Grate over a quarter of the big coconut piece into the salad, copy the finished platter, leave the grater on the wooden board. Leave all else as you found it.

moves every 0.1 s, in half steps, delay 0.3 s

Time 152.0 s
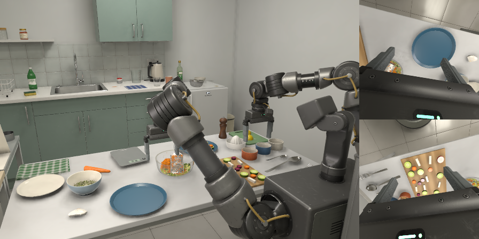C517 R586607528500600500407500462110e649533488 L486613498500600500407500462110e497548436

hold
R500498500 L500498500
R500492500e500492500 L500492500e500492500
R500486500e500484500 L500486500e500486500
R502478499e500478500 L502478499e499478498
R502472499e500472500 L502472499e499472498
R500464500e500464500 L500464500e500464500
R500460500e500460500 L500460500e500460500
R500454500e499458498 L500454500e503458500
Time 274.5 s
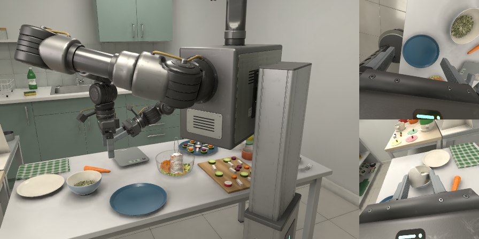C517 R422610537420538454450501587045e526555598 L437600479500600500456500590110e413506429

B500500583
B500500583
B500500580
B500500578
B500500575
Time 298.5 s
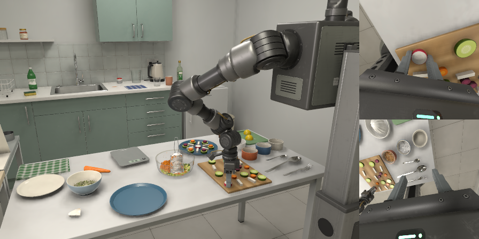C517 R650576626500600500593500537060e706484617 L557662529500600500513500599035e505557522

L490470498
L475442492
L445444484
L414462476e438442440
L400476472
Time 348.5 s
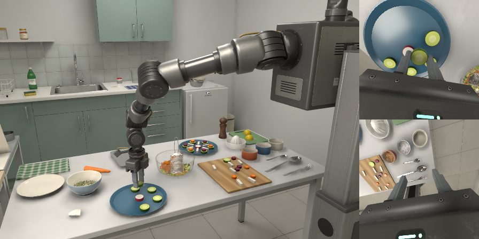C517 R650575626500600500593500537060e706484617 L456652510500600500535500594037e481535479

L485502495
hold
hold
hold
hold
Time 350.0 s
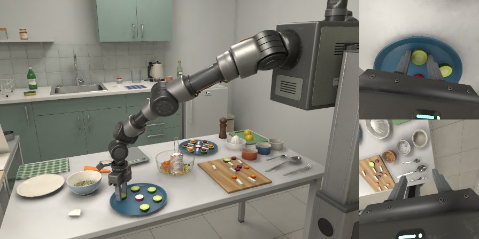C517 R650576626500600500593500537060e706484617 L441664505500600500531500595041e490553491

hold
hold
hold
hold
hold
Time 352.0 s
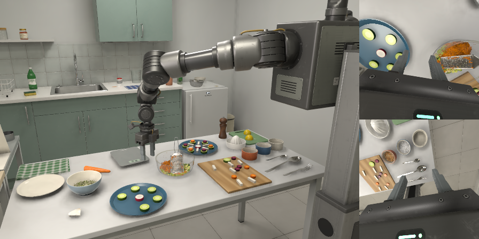C517 R650575626500600500593500537060e706484617 L465635544499600500560500580049e483526500

L593494563500532500500e526496562
L594496562500530500500e531502561
L596500560500530497503e536506567
L595504559500532497500
L595508553500532500500
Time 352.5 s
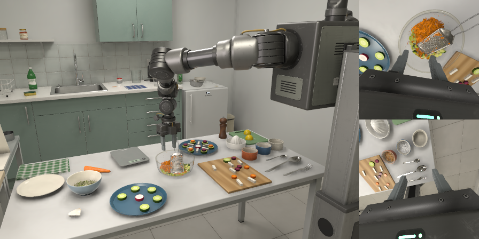C517 R650575626500600500593500537060e706484617 L491632564499600500584501554049e488524516

L601512551500534500500
L603516547500534500500
L602520542500530500500
L602526537500526500500
L602532531500524500500
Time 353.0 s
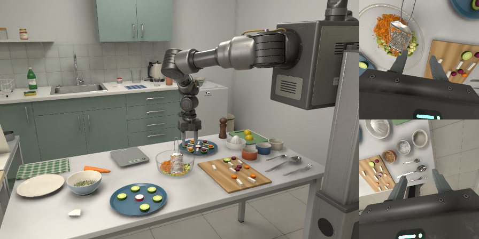C517 R650576626500600500593500537060e706484617 L517633579500600500596500527052e500527534

L603536525502522499500
L599540521502520499500e572530544
L598546514500520500500
L589546509500520500500
L574540503500516500500
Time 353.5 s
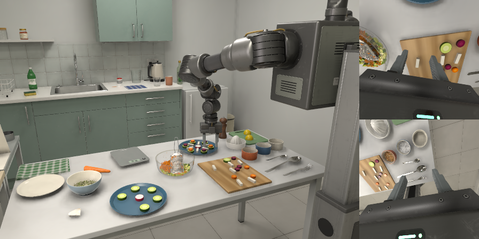C517 R650576626500600500593500537060e706484617 L545641589500600500600500502052e517534549

L543524501503510500500
hold
L497500500500500500500
hold
hold
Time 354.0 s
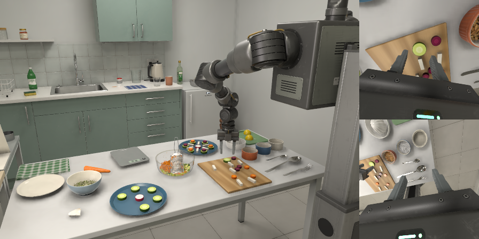C517 R650576626500600500593500537060e706484617 L565651591500600499599500487052e534542556

hold
hold
hold
hold
L499524498
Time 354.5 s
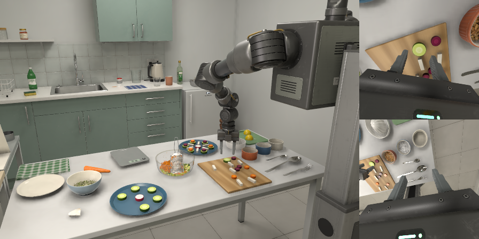C517 R650576626500600500593500537060e706484617 L566651591500600500599500487052e534542556

L500546500500500500496
L500552500
L501542502
L500524500500500500496
hold
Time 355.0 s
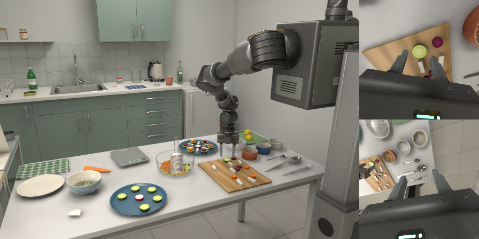C517 R650576626500600500593500537060e706484617 L565655590500600500599500487052e536546555

L500498500503500500496
hold
L500500500500500500496
hold
L500500500500500500496
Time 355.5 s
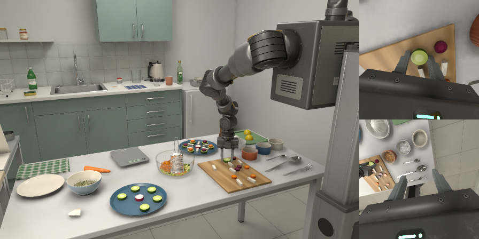C517 R650576626500600500593500537060e706484617 L566662591500600500599500486041e539550555

hold
L500500500500500500496
hold
hold
L492466494
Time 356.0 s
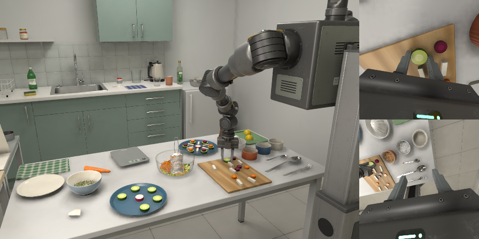C517 R650576626500600500593500537060e706484617 L566662591500600500599500486038e539550555

L483434486
L462426467
L442432447
L431436438
L430442436e414446455
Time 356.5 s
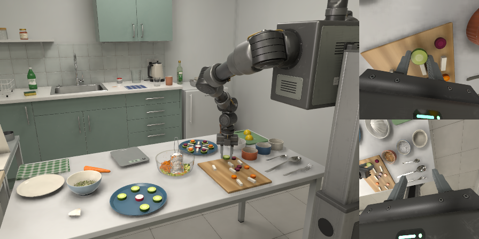C517 R650576626500600500593500537060e706484617 L564655590500600500599500486037e533545555

L426452434
L422462433
L422472430
L419480427
L417484426
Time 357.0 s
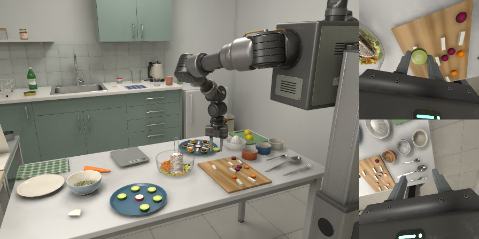C517 R650576626500600500593500537060e706484617 L546639574500600501599500486037e510531543

L419488427
L421492428e447492403
L418494428e452494397
L418496428
L419498427
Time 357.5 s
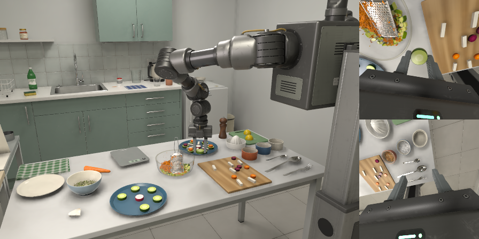C517 R650576626500600500593500537060e706484617 L524633554500600500599500486037e491524521

L418502425
L418504428e481498401
L418508428
L417510426
L418514428
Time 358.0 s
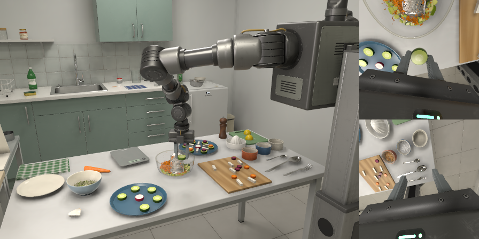C517 R650576626500600500593500537060e706484617 L502633535500600500599500486037e481522494

L421520428
L422524430
L422528430
L422534430
L422540430
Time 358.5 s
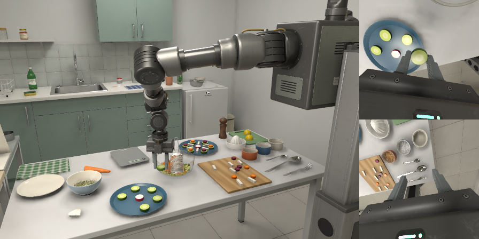C517 R650576626500600500593500537060e706484617 L480636515500600500599500486037e479522473

L426544434
L428550437
L438550445
L450542456
L471526475
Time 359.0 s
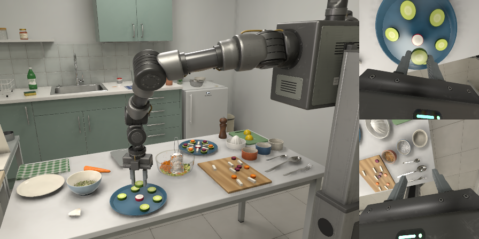C517 R650575626500600500593500537060e706484617 L459646497500600500599500486037e480526467

L489508491
hold
hold
hold
hold
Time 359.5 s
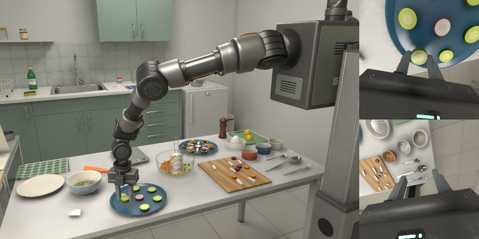C517 R650576626500600500593500537060e706484617 L448655487500600500599500486037e481533470

hold
hold
L502520499
L502538499
L501542502
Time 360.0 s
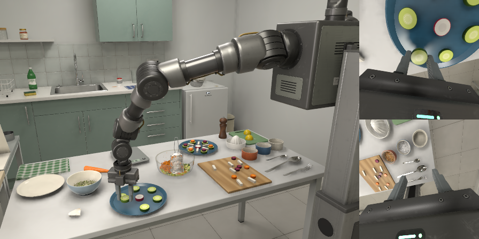C517 R650576626500600500593500537060e706484617 L448655487500600500599500486037e481533470

L498534501500500500511
L500520500
hold
hold
hold
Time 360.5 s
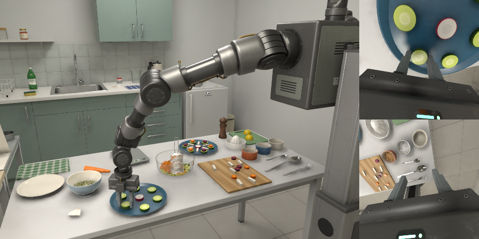C517 R650576626500600500593500537060e706484617 L448662487500600500599500486037e483541474

hold
hold
hold
L500500500
L507484502
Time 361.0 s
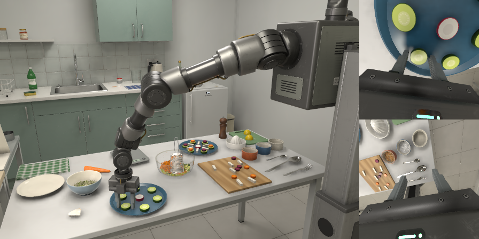C517 R650576626500600500593500537060e706484617 L448664487500600500599500486048e484542474

L518454506500498500500
L541442515500496500500
L573452524500494500500
L595468532500492500500
L602476534500492500500
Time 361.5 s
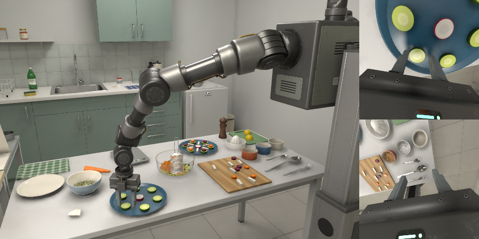C517 R650576626500600500593500537060e706484617 L450659488500600500599500487048e482537472

L604482535499494498497
L605486537500494497500
L606490536502490499496
L607492533500490500500
L605492534499490498496e498512538
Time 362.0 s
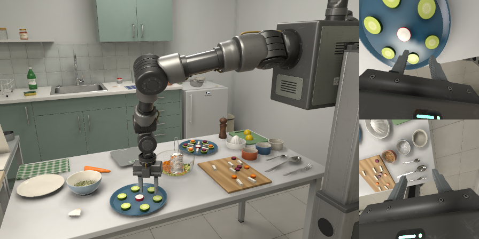C517 R650576626500600500593500537060e706484617 L471651495499600500600501493048e481528464

L604494535499490498500
L605494537500490500496
L605496534500490500500
L605498534502490499496
L605498534500490497500e519538584
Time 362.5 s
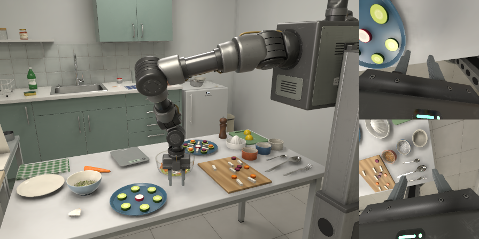C517 R650576625500600500593500537060e706484617 L499648504500600500600500501040e480530471

L605498537500490500496
L605500537500490500500
L605504534499490498496
L605506534500492500500
L605508534500492500500e571548615
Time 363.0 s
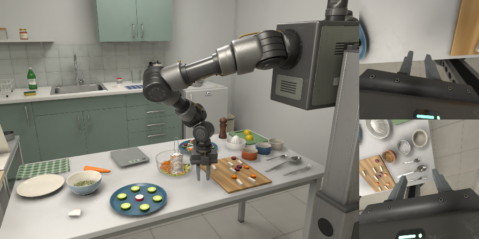C517 R650575625500600500593500537060e706484617 L530647515500600500599500512028e484540491

L604510535500492500500
L597512533500492500500
L587514528500492500500
L561512519
L528504508
